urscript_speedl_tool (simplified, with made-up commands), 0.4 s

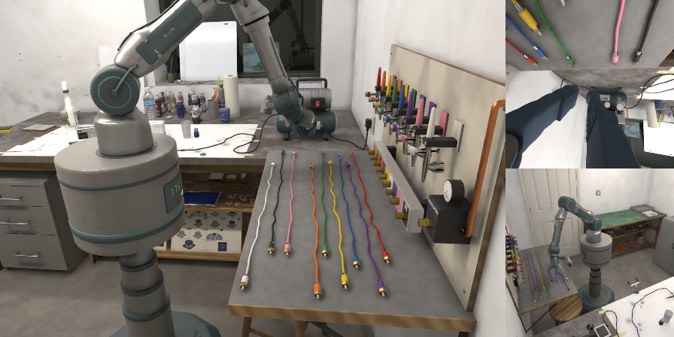R 177 401 1324, 33 61 72, -86 -13 50, 20. Base. Camera 1363, -2 38 92, 100 4 0

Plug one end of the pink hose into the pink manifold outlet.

speedl(in_tool([0.074, 0.092, 0.121, -0.54, 0.12, -0.31]), a=5)
rq_move(199)
set_base([0.000, 0.000, 0.000])
